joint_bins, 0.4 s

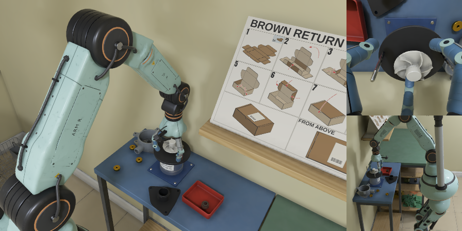R joints 3 23 110 1 41 -65, 452 -25 137, 0 0 -100, 48 88 0, 86, tips 0 -52 147, 45 26 147, -35 33 146. Torso joints 291. Base. Camera -158 -442 834, 66 46 -59, 59 -81 4

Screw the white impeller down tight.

129 127 129 128 127 127 169 128 128 128 128 128 128 124 126 128 128 128 128 128
